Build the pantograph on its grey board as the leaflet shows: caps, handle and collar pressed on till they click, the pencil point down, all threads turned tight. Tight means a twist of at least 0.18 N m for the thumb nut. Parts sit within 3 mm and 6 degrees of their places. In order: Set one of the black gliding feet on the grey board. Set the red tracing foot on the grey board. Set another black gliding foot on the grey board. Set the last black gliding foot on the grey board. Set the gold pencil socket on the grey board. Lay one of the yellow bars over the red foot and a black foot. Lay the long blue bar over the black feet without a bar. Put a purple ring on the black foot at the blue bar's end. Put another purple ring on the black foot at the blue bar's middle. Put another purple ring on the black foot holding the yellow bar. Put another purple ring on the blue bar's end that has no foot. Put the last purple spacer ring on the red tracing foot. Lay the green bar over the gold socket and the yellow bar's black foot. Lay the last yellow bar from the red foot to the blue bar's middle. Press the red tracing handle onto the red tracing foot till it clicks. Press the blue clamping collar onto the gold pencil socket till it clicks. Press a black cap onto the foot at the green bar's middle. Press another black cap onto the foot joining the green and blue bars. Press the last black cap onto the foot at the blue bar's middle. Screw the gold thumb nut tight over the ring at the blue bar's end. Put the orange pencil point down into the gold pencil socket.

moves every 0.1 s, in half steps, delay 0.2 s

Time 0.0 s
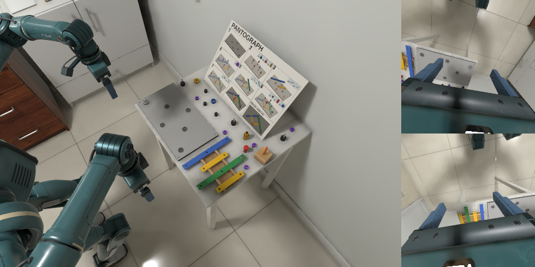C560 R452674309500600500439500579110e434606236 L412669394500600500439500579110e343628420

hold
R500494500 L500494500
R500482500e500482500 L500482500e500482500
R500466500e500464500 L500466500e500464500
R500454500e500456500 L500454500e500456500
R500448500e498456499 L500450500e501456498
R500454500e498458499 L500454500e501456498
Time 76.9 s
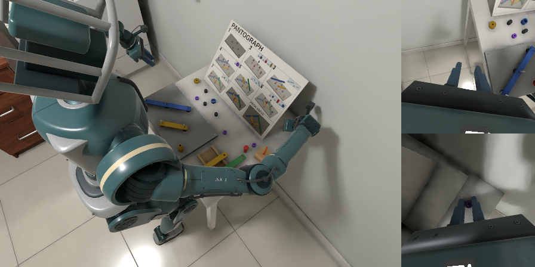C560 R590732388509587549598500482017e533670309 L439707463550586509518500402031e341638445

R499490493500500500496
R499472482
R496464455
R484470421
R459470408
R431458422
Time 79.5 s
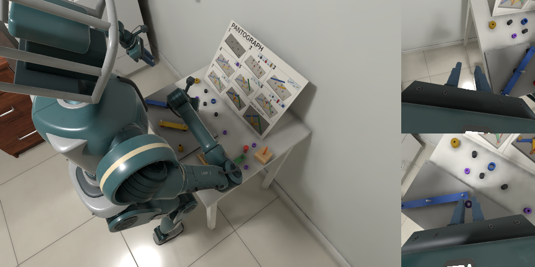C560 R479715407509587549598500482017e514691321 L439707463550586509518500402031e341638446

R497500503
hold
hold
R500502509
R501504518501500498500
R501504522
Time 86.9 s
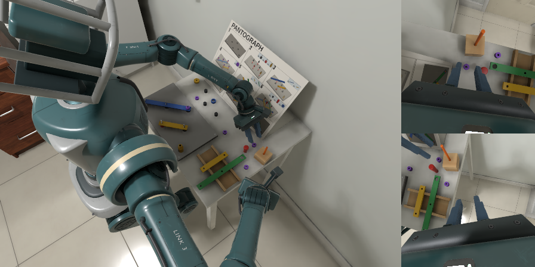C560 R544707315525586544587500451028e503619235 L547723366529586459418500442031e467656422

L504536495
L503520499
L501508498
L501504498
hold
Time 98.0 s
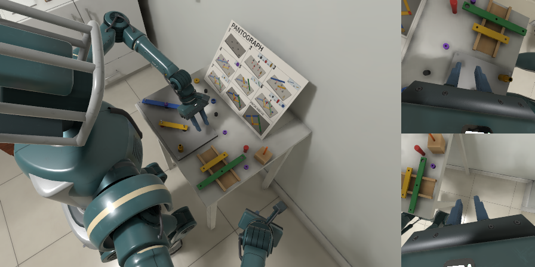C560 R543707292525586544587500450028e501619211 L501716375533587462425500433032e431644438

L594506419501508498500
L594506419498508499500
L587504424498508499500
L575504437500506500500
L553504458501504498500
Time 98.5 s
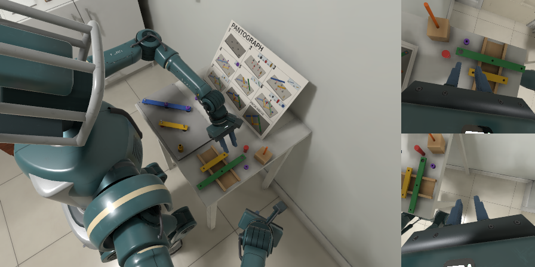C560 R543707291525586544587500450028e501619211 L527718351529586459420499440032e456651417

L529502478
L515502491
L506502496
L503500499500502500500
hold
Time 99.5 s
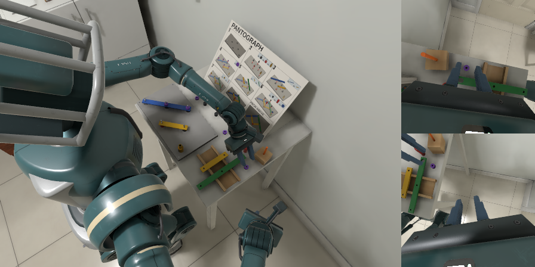C560 R543707292525586544587500450028e501619211 L538719342529586459418500443032e462653407

L501548494
L502548496
L501534498
L502518496
L501508498501498498500
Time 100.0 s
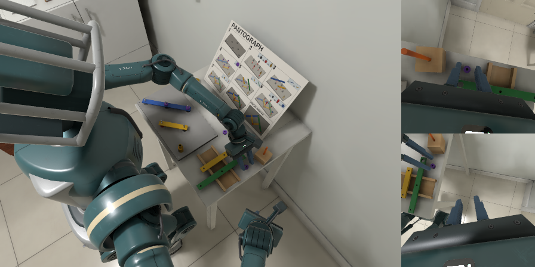C560 R543707292525586544587500450028e501619211 L538730341529586459418500443032e462660403

L500504500
hold
hold
hold
L500500500500500500482
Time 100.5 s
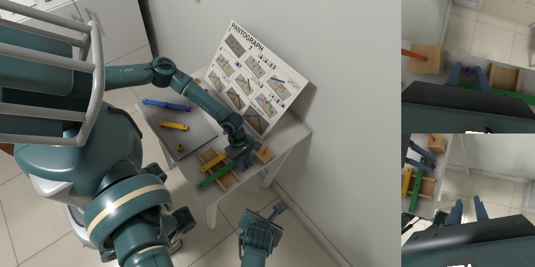C560 R543707292525586544587500450028e501619211 L538731341530586459419500442032e462660403

hold
hold
hold
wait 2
L500486500500500500496
L500460500
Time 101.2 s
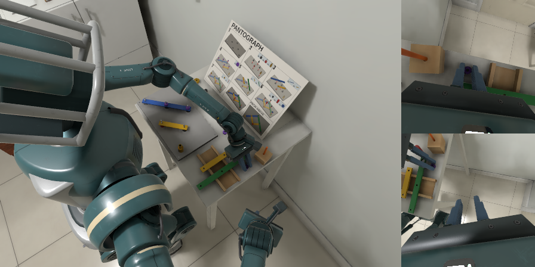C560 R543707292525586544587500450028e501619211 L538731341530586459419500442017e462660403

L490444509
L469442521499498502500e486454546
L442456543499494502500
L415478561500490500500
L399492572500488500500
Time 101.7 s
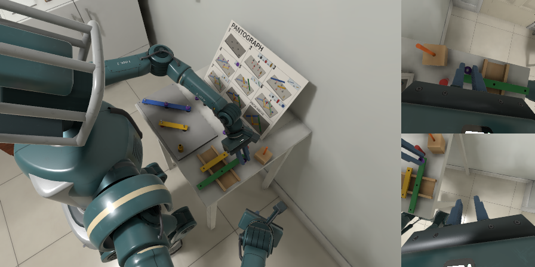C560 R543707291525586544587500451028e501618211 L531719346530586460420500440017e458650414

L393494576499488502500
L393496576499490502500
L392498578499490502500e395480570
L392496578500488500500
L390496577502488501500
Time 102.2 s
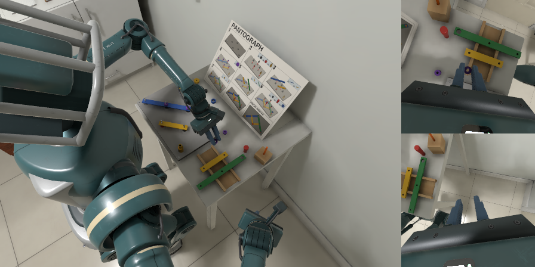C560 R543707292525586544587500451028e501619211 L503716367535586463427500432017e433644437

L396496575501488503500
L404496570499490502500e374486524
L421498555499492502500e394484513
L450500535
L474502519502498501500
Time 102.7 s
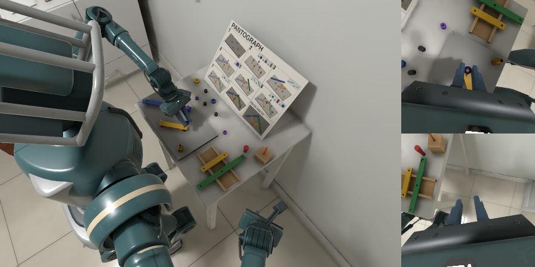C560 R543707292525586544587500451028e501618211 L476715386538586467435500424017e399640447

L489502510
L496502505
hold
L500500500
hold
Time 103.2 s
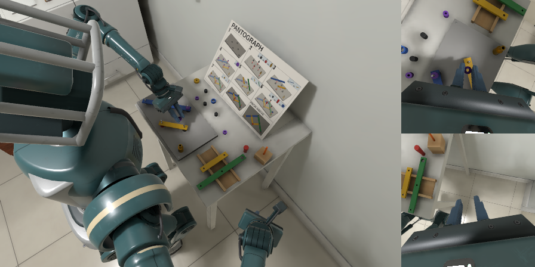C560 R543707292525586544587500450028e501618211 L473715388538587468436500424017e394640447

hold
L507502494
L515504487
L516506483
L515506485
L511506490
L507508494
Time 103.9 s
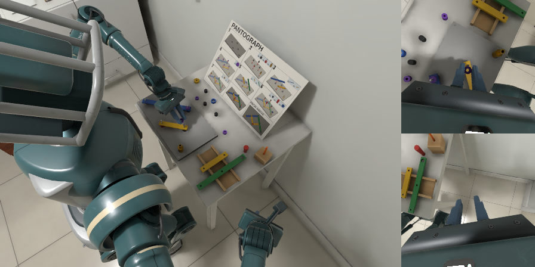C560 R543707292525586544587500450028e501618211 L475716386538587468435500424017e399641447

L503506497
L501504498
hold
hold
hold
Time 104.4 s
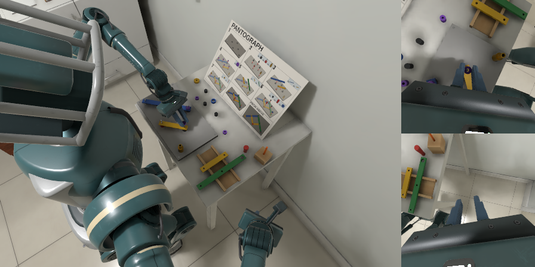C560 R543707292525586544587500450028e501618211 L477717384538587468436500424017e401642446

hold
L499502502
L499504502
L500506500
L500508500
L500510500
L500512500
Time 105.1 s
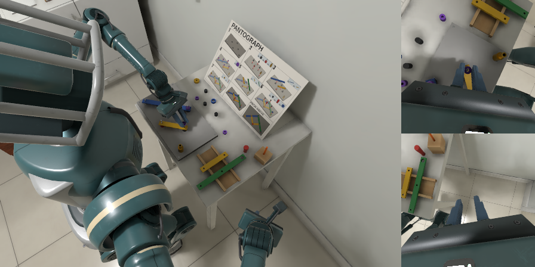C560 R543707292525586544587500450028e501618211 L477719384538587468436500424017e401643446

L500512500
L500510500
L500510500
L500512500
L500512500
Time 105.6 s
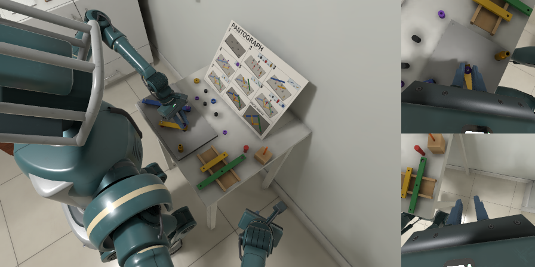C560 R543707292525586544587500450028e501618211 L477722384538587468436500424017e402645446

L500508500
L500506500
L500504500
hold
hold
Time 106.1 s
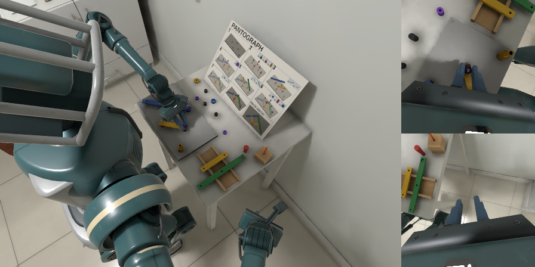C560 R543707292525586544587500450028e501618211 L477724384538586468436500424017e402646446

L500502500499500502515
hold
hold
hold
L502488501
L506464501e501476503
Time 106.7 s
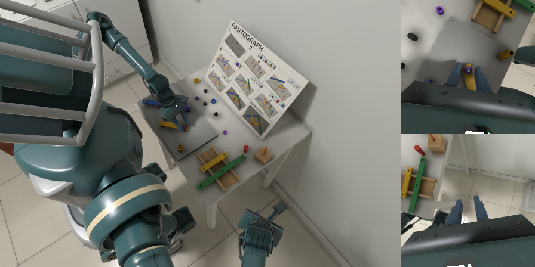C560 R543707292525586544587500450028e501618211 L477724384538587467436499424032e402646446

L529458498501494498500e519476502
L573476497501486498500e560494493
L606496496500480500500e590506484
L620504495499476502500
L618506494500478500500
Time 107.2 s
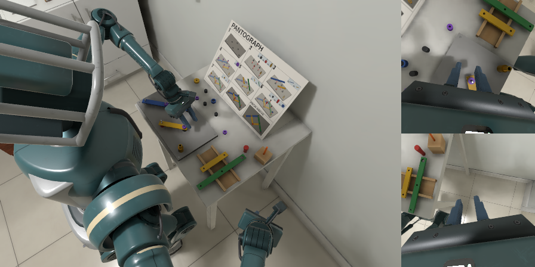C560 R543707292525586544587500451028e501618211 L491718384541587471443500418032e414643445

L605506493501480498500
L585504495499484497500
L553502499498490499500
L528502501500494500500
L513502501
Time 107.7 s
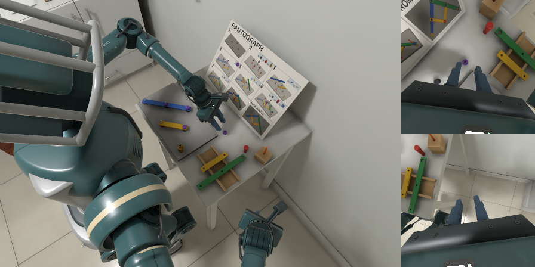C560 R543707292525586544587500450028e501618211 L516719382545587478457499410032e434647436

hold
hold
L500500500
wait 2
L503520499
L506538496e510516491
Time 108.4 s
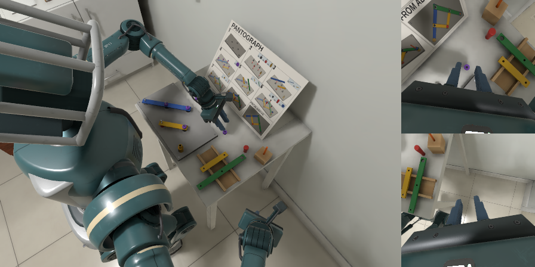C560 R543707292525586544587500450028e501618211 L518719382545587478458499409032e435647436

L507546494501498498500e511520490
L507544494
L503534497
L503520499
hold
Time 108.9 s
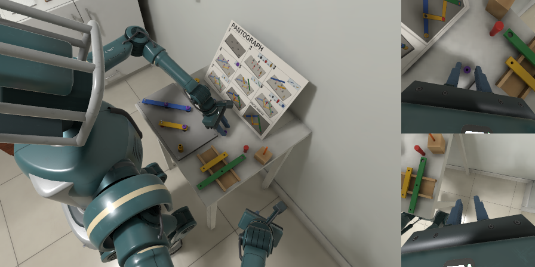C560 R543707292525586544587500451028e501619211 L520730381546586479459500409032e437653433

L500504500
hold
hold
hold
L500500500500500500482
hold
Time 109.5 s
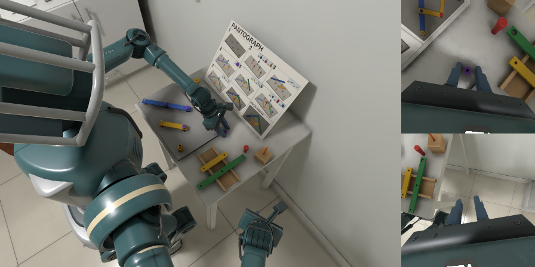C560 R543707292525586544587500450028e501619211 L520731381546586479459500409032e438654433

hold
hold
hold
hold
L500484500500500500496
L497458501
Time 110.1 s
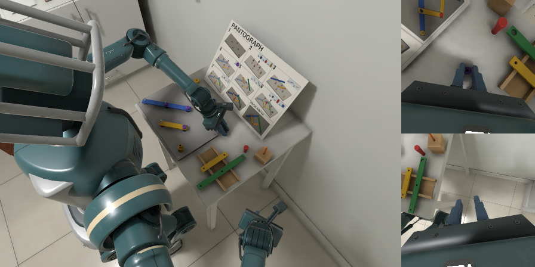C560 R543707292525586544587500450028e501619211 L520731381546586479459500409017e438654433

L473450512
L433462530
L399476546e404472550
L384484550500502500500e389472545
L379488552e375476537
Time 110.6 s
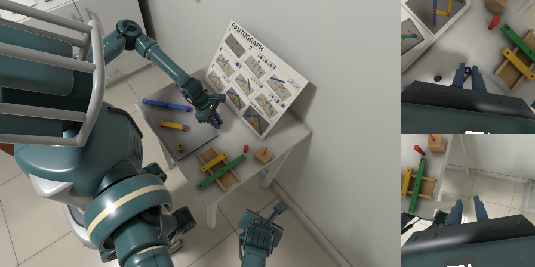C560 R543707292525586544587500451028e501619211 L507721387546586479459500409017e424647441

L378490554e367476525
L379490552
L379488552
L377490553
L377490553
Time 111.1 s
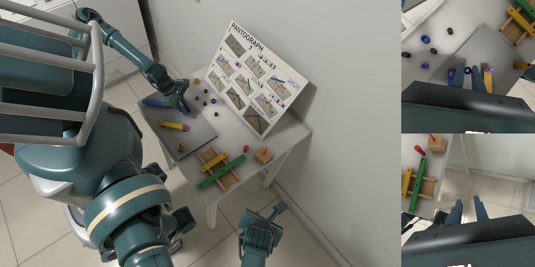C560 R543707292525586544587500451028e501619211 L473718402546586479458501409017e386641446

L377490553
L375492552
L379496552499502502500
L388502547e400500409
L411504540e431498429
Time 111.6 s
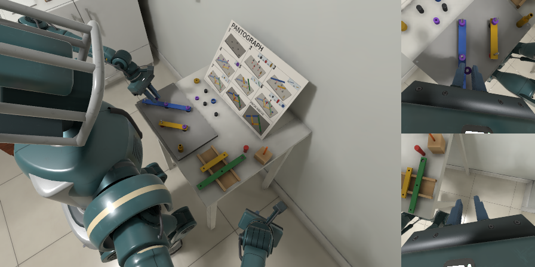C560 R543707292525586544587500451028e501619211 L440715417547586479458500409017e345638428

L443504525e463498455
L470504513
L486502507
L494502504
hold
